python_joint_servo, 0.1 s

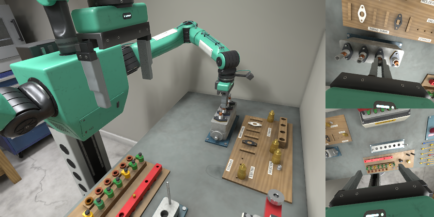R joints 144 40 -110 104 133 -97 59, 465 -187 474, 0 0 -100, 0 -100 0, 110. L joints 115 64 -121 113 96 -78 44, 522 362 157, 0 0 -100, -2 -100 0, 12. Torso joints 630. Base. Camera 674 -411 592, -47 73 -50, 87 49 -9
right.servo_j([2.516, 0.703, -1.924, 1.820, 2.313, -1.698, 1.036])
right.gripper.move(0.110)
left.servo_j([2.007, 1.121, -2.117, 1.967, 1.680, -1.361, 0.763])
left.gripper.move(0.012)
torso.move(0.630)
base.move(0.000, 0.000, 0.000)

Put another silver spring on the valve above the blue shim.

left.servo_j([2.007, 1.121, -2.117, 1.966, 1.681, -1.361, 0.761])
left.gripper.move(0.024)
